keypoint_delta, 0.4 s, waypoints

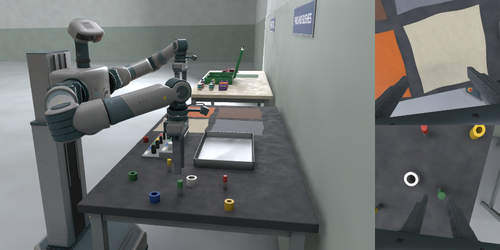R -34 438 1019, 0 100 1, -17 1 -98, 42. L -42 343 1912, 0 100 0, -26 0 -96, 128. Base. Camera 534, 0 28 96, 100 1 0

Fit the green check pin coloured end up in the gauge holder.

R503554491500501499500500499 L500500500 B500500500
